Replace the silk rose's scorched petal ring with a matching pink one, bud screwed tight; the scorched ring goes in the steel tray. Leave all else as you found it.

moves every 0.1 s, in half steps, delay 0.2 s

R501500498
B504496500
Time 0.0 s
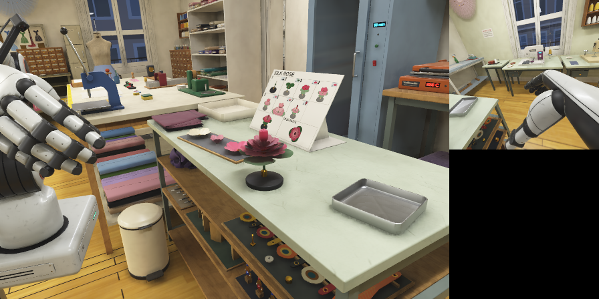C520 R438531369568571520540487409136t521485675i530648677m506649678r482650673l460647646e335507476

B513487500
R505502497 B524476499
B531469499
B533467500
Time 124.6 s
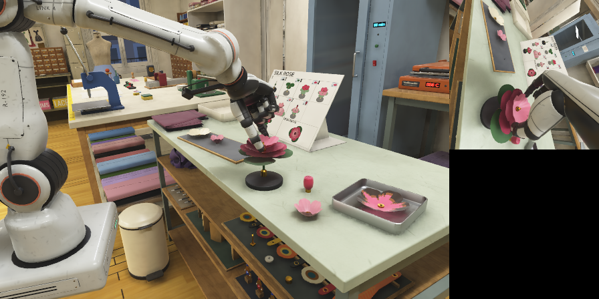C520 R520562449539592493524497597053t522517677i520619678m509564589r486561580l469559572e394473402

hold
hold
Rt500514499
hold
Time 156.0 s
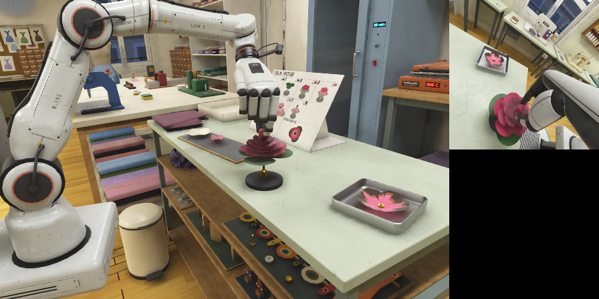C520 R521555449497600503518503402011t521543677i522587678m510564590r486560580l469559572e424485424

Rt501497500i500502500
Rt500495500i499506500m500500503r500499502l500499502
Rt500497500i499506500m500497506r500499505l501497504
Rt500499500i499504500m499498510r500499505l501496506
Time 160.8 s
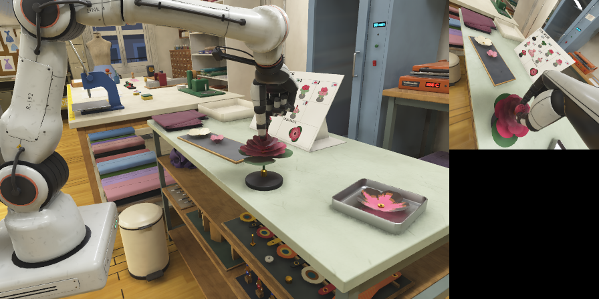C520 R521555449494600502549501587009t520544677i522585678m509562593r486558583l470558575e412477403

R496502501496560499500
R494502500496556499500m500501498r500502499
R494502500496552499500
R496502501496548499500
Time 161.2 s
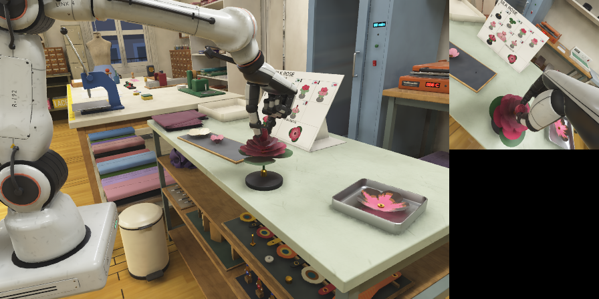C520 R521555449495600503581502559009t520544677i522586678m510563590r486559580l469559573e402475403

R496502501496548501500
R496502501496548501500
R496502501496550501500
R496504501495554503500t504511497r499501499l500500499
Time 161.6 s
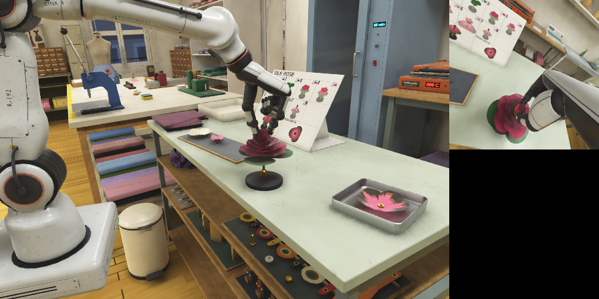C520 R521555449496600504598503520009t520545677i522586678m510564589r486560580l469559573e395474403

R497504501495556503500
R497502501495566503500
R497502501494578504500
R497502501492588504500
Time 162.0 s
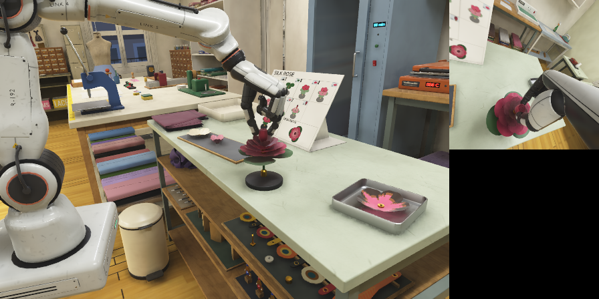C520 R521555449497600504597504476009t521545676i522586678m510564589r485561579l468559572e397474406

R497502501492592506500
R499502502494590506500
R499502502494586506500
R499502502494580504500t502507499i501495499
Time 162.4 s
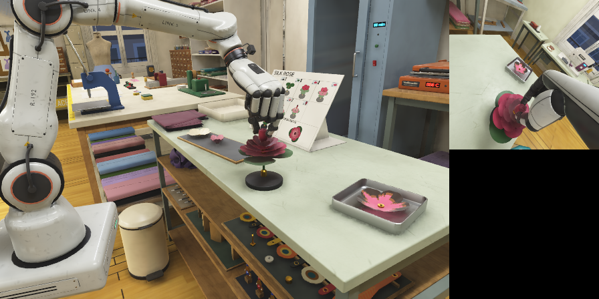C520 R521555449497600504560505420009t521545676i522586678m510564589r485561579l468559572e411478416

R499502502496564505500t500501500i500499500
R500502500498542506500t501499500i500501500
R500502500499522504500t501498500i500501500
R498502499499510504500t501498500i500502500
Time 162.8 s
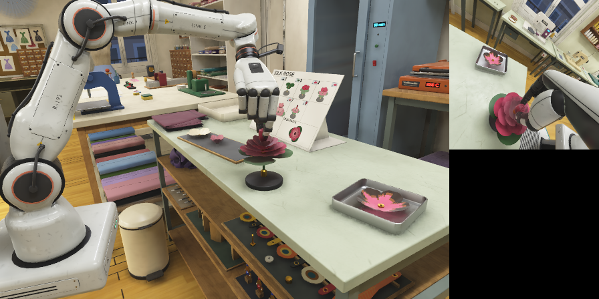C520 R521555449497600503516504401011t521544677i522588678m510564589r485561579l468559572e425486424

Rt500497500
Rt500496500i499505499m500498504r500498503l501498503
Ri499505499m500499506r500499505l500498505
Rt500499500m500496508r501496507l501498508
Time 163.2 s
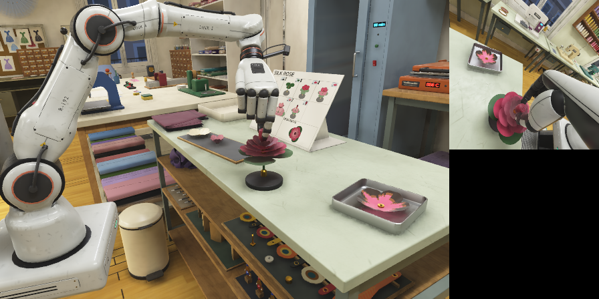C520 R521555449496600503511503401015t521540677i522590678m510563590r485560580l469559573e427487425

R499498497501494498500i500501500m499500509r500498508l501498506
R499498497501478498500m499500507r500499506l501500504
R499498497503456499500m499502505r500501505l501500502
R499496497503434497500m500500503r500500503l501500502
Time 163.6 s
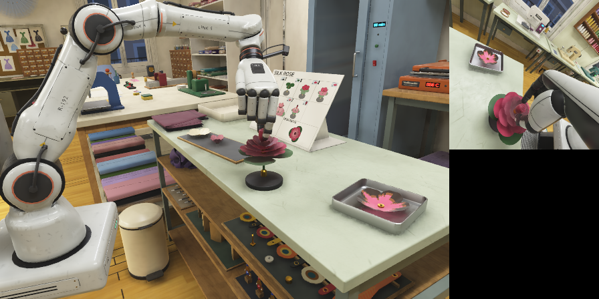C520 R521555449496600503519503402017t521539677i521595678m509561601r486557590l469556581e425486424

R497496497505420497500m500500503r500500503l500500502
R496496499506412496500m500501503l500500502
R498496499506410494500m500501502
R496496499508414494500l501499501
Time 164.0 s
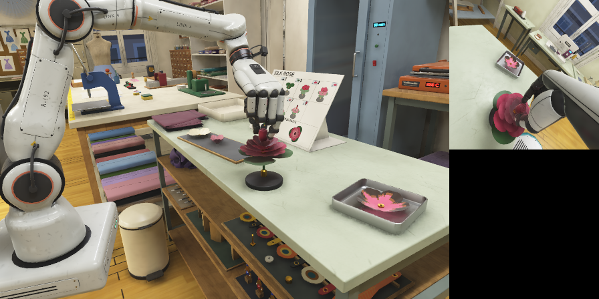C520 R521556449495600502569505428017t521539677i522595678m509561604r486557593l469556583e410478415

R496496499508418494500
R499496497506424494500
R499496497506434496500
R499496497506440496500
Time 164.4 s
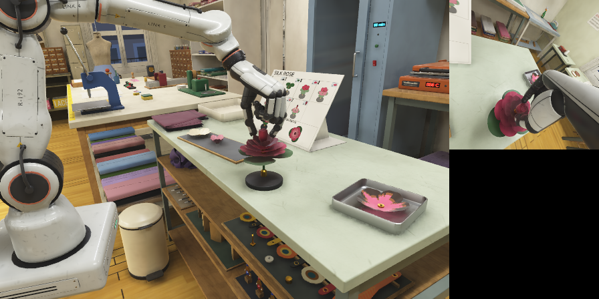C520 R521556449495600502598505483018t521539677i522595678m509562605r486557594l470555584e398474406

R499496497508444496500
R499496497507448498500
R501496498505450497500
R501496498505452497500
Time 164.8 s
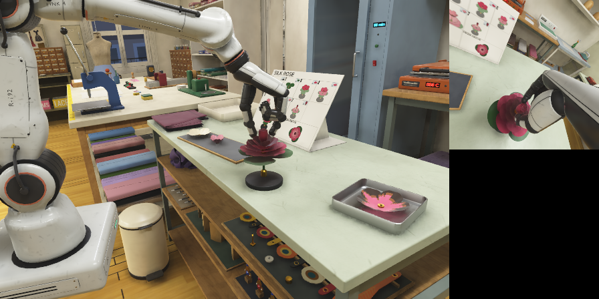C520 R521555449495600502596504526018t521539677i522595678m509562605r486557594l470555584e396474403

R501496498505452497500
R501498498505450497500
R498498499507446498500
R498498499506442500500
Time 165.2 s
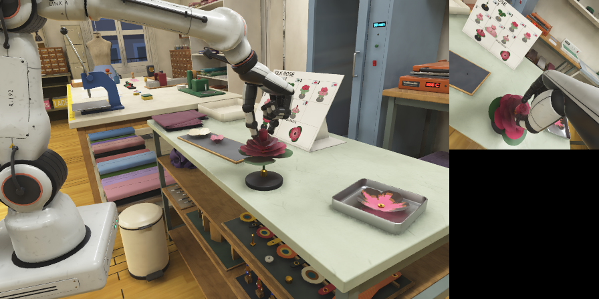C520 R521555449497600501580502560018t521539677i522595678m509562605r486557594l470555584e400474403

R500498500504436499500
R500498500504432499500
R499498497506426500500
R499498497506420502500
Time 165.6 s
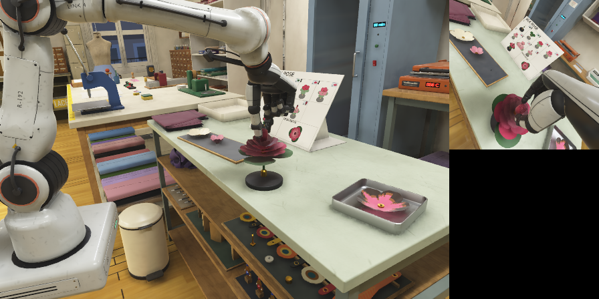C520 R521555449498600502543500590018t521539677i522594678m509562605r486557594l470555584e412477403

R501498498504416501500
R500498500504416501500
R498500499504416501500t500503500i500499500
R498500499503426503500t500505500i500497500
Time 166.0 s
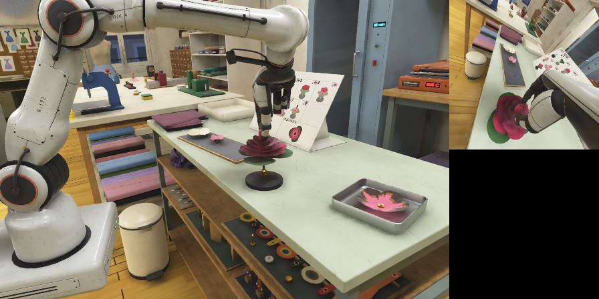C520 R521555449498600502482497598017t521539677i522594678m509562605r486557594l470555584e431486405

R497500501503442503500t500505500
R497500501501462504500t500505500i500496500
R497500501499480504500t499500500i500496500
Ri500496500
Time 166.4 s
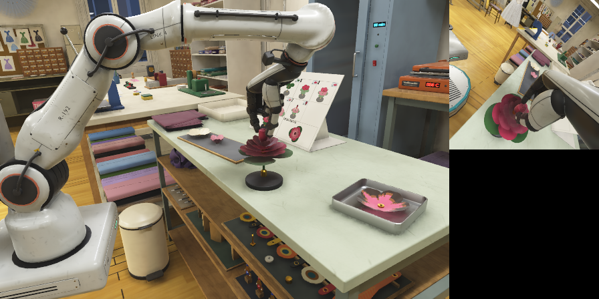C520 R521555449498600504441496581012t522544677i522592678m509562605r486557594l470555584e444496408

R498498499499504504500t500499499i500496500
R498498499499520502500i500496500
R498498499497538501500i500496500
R497498497497558501500t500501500i500499500
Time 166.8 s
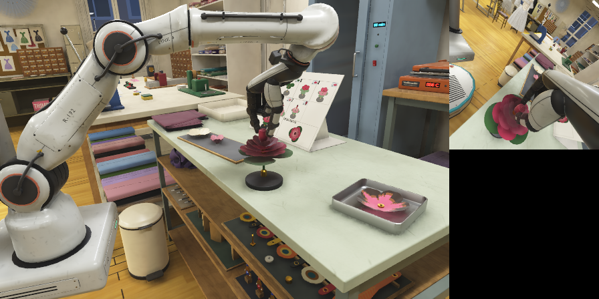C520 R521555449496600503444495583011t521543676i522587678m509562605r486557594l470555584e444496408

R497498497497574501500t501506499i501497499m500500498r500500498l500500499
R497496497498584499500t501510498i501493498m500499495r500500496l501500496
R499496497498586499500t501511498i501491497r500500496l501501496
R496498499496582499500m500500495r500500496l501501496
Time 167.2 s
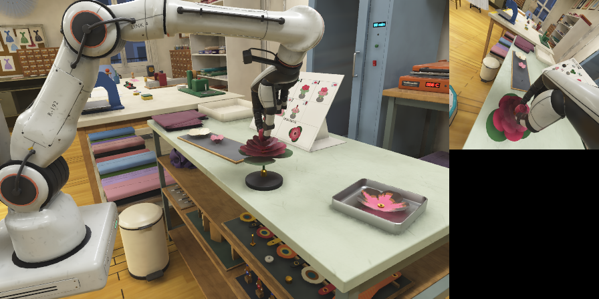C520 R521555449494600502493498600009t521543676i523586678m509562603r486557592l470555583e430485404

R496498499497582497500t502510498m500500495r500500496l501501496
R496498499497576497500r500501496
R496498499497572497500m500500496r500501496l500501497
R496498499497564497500i501491498m500500496r500501496l500501497
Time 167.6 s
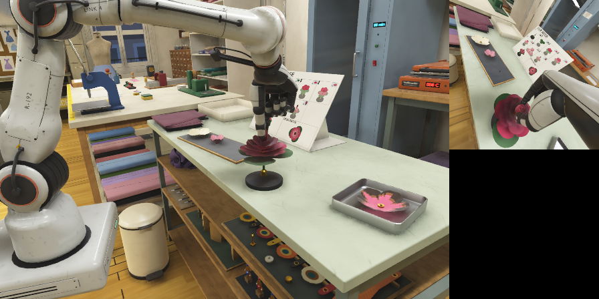C520 R521555449494600503552501585008t520544677i522586678m509562597r486557586l470557578e411477403

R496498499496560499500
R496500499496556499500m500500496r499501496l500501497
R496500499496552499500
R496500499496548501500m500501497r499502498l500501498
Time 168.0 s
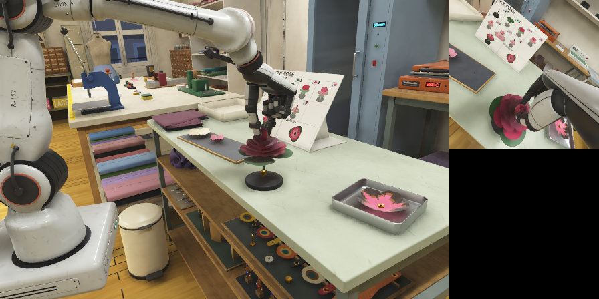C520 R521555449495600503585502553008t521544677i522586678m509562593r486558582l470558574e399474403

R496500499496548501500
R496500501496548501500m500502498r500502499
R496502501496550501500
R496502501495556503500
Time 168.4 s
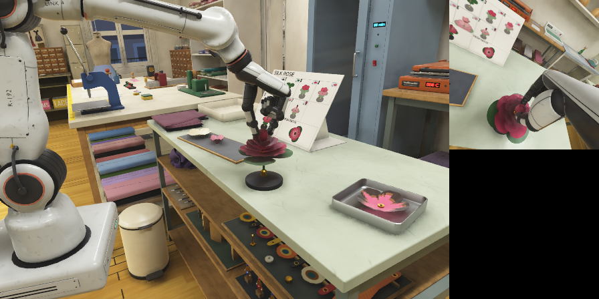C520 R521555449496600504598503518009t521544677i522586678m510563590r486560580l469559572e395474403

R496500499495560503500
R496502499493568502500
R496502499492578504500
R497500501494584506500
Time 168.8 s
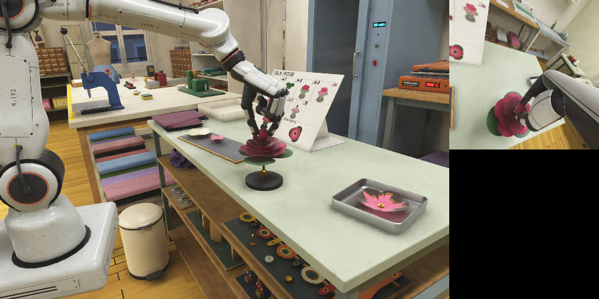C520 R521555449497600504596504471009t521544677i522586678m510564589r486561580l469559572e398474406

R497500501494588506500
R498500499492592506500
R498500499492590506500
R499500502494578504500t501505499i501495499
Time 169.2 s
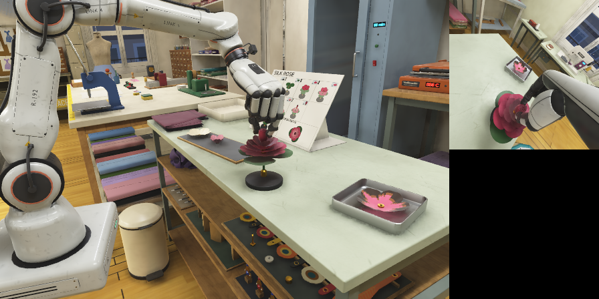C520 R521555449497600504557505418009t522544677i522586678m510564589r486561580l469559572e412479416

R499500502496558505500t500501500i500499500
R498500499498538506500t501499500i500501500
R498502499499522504500t501498500i500501500
R499502497499510502500t501497500i500501500
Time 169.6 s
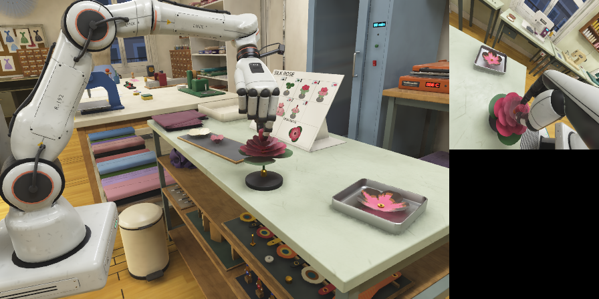C520 R521555449497600503514504401011t521544677i522588679m510564589r486561580l469559572e425486425

Rt500497500i499502500
Rt500496500i499506499m500500503r500498503l501498503
Rt500498500m499498510r500499505l501497508
Ri500503500m499499507r500499505l500499506
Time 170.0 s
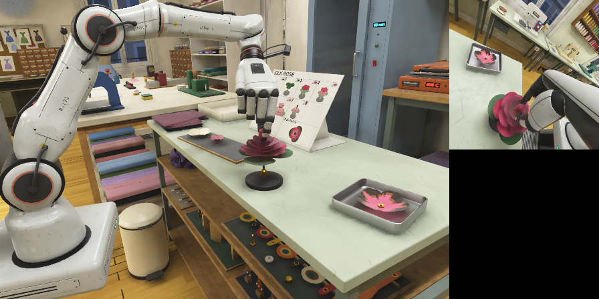C520 R521555449496600503509503400016t521540677i521591678m510564589r486560581l469558573e427488425

R499496497500492500500m499499510r500498509l500499503
R499498497500476500500m500500508r500498507l500500502
R496498499503454499500m500500507r500499506l501500502
R496498499505432497500r500500503l501500502
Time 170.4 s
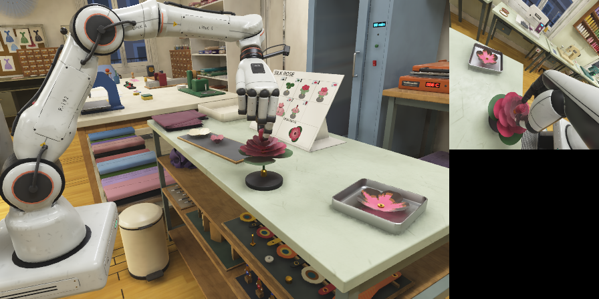C520 R521555449496600503514503401018t521539677i521595679m509562600r486557589l469556579e427487425

R497496497506420496500m500500502l501500502
R499496497506414496500l500500502
R498496499506408494500l500500503
R496496499506414494500
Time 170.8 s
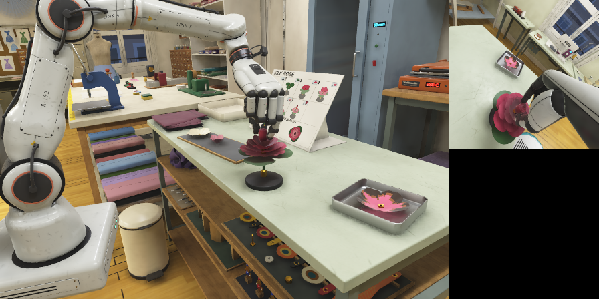C520 R521556449494600502569505428018t521539677i522595679m509562605r486557594l470556582e410478415

R496496499508418494500
R498496499508424496500l501499501
R499496497506434496500
R499496497506440496500
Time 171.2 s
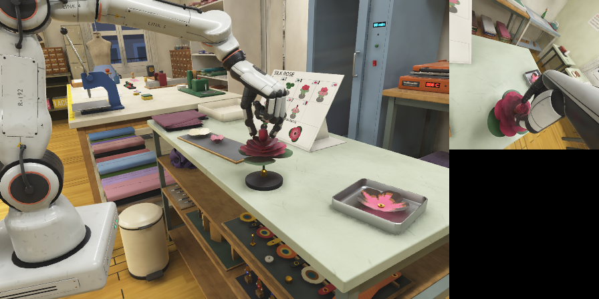C520 R521556449494600501598506484018t521539677i522594679m509562605r486557594l470556584e398474406

R499496497508446496500
R499496497508450496500
R501496498506452496500
R501496498505450497500
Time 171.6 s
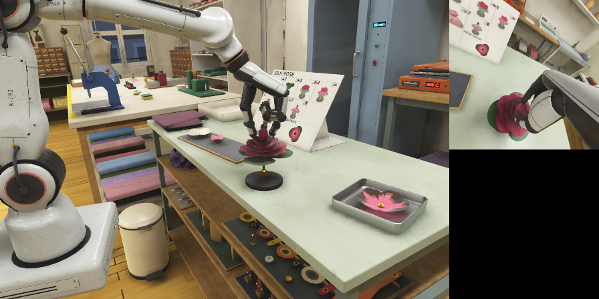C520 R521555449495600502596504526018t521539677i522594679m509562605r486557594l470555585e396474403

R501496498507450498500
R500498500507450498500
R498498499504446499500
R498498499504442499500
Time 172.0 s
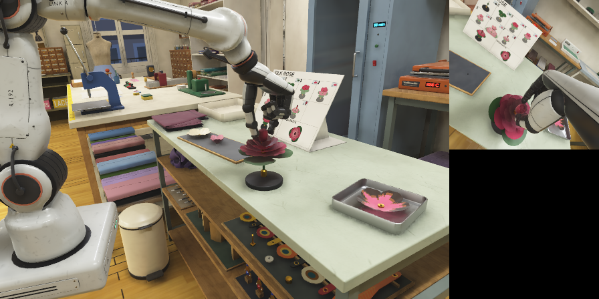C520 R521555449497600502579501561018t521539677i522594679m509562605r486557594l470555585e400474403

R501498498506436500500
R501498498506430500500
R500498500506426500500
R498498499504418499500
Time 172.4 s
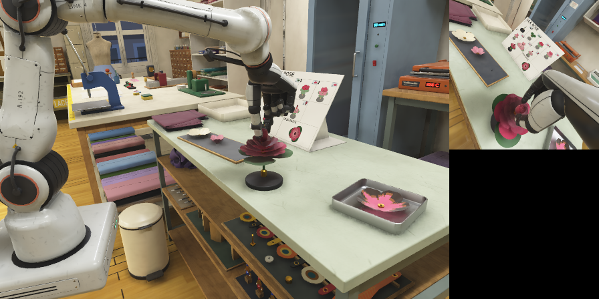C520 R521555449497600502548500588018t521539677i522594679m509562605r486557594l470555585e408476403

R498498499504414499500
R498500499504416501500
R498500499503416503500t500504500i500495500
R500500500503428503500t500506500i500493500
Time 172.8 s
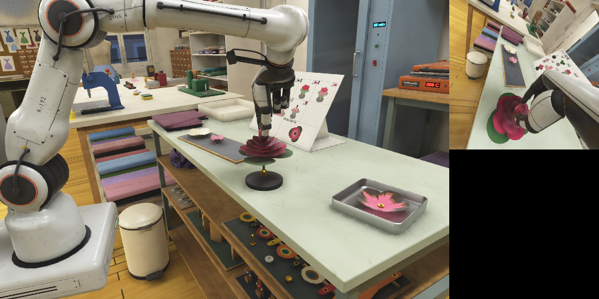C520 R521555449499600503488497599018t521539677i522594679m509562605r486557594l470555585e426483404

R500500500503444503500i500493500
R497500501501466504500t500505500i501493500
R497500501499484504500t500501499i501497499
Rt500505498i501495498m500500499r500500499l500500499
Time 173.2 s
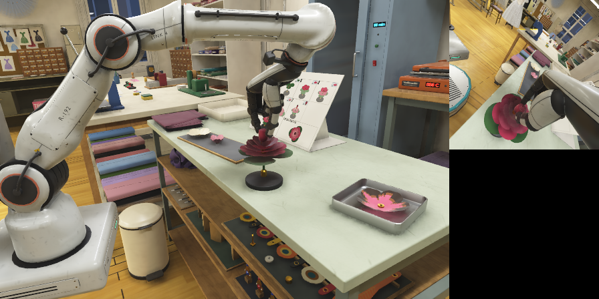C520 R521555449498600504441495581009t522544677i522587679m509562605r486557594l470555585e444496408

R496500499497504503500t501509497i501492497m500500495r500500496l500500496
R496498499497522503500t501511497i501490497l501500496
R496498499499538502500m500500495r500500496l501501496
R497498497499558502500m500500496r500500496l501501496
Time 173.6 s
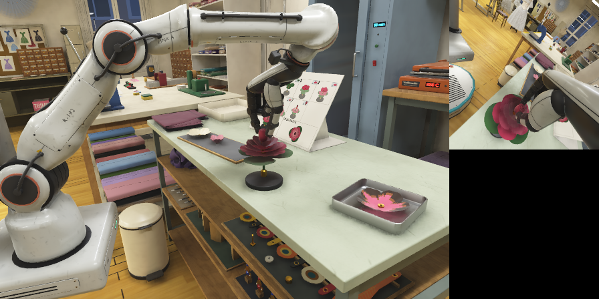C520 R521555449496600502445496583008t521544676i522586678m509562601r486557590l470555582e444495408

R499498497497574501500m500500496r500500496
R496498499496582499500t503510498m500500496r500501496l501501497
R496498499496584499500m500500496r500501496l500501497
R496498499498586499500m500500496r499501496l500501497
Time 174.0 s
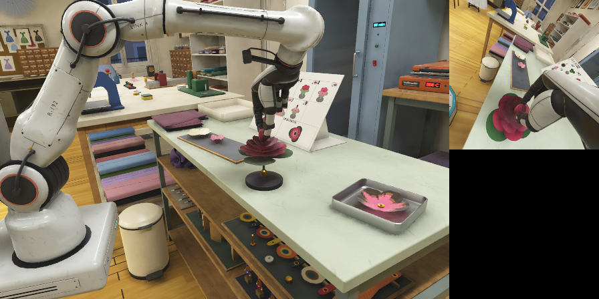C520 R521555449495600502493498600008t520544676i522586678m509562597r486557586l470557577e430485404

R496498499498584499500m500500496r499501496l500501497
R494498498497578497500m500500496
R494500498497570497500m500501496r500502498l500501498
R496500501496564499500
